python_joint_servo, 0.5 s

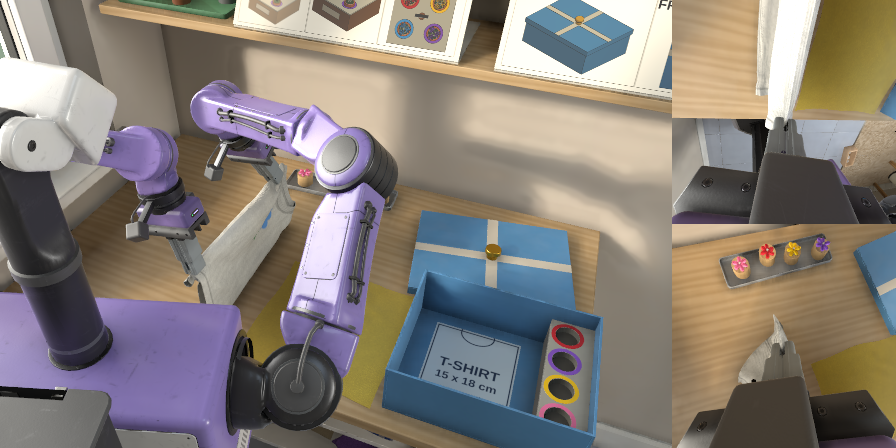R joints 127 15 59 80 -47 -103 110, 601 -130 154, 31 -36 -88, -42 -88 21, 4. L joints 145 19 64 114 -13 -71 70, 338 -36 155, -8 -22 -97, -33 -91 24, 3. Torso joints 566. Base. Camera -364 -311 841, 77 4 -64, 7 -100 1
right.servo_j([2.208, 0.267, 1.023, 1.394, -0.821, -1.806, 1.913])
right.gripper.move(0.004)
left.servo_j([2.530, 0.331, 1.111, 1.982, -0.232, -1.237, 1.214])
left.gripper.move(0.003)
torso.move(0.566)
base.move(0.000, 0.000, 0.000)

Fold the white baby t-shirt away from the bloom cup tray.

right.servo_j([2.247, 0.342, 1.003, 1.486, -0.836, -1.840, 1.940])
left.servo_j([2.498, 0.289, 1.159, 1.952, -0.222, -1.182, 1.223])
left.gripper.move(0.000)
base.move(0.000, 0.000, -0.001)
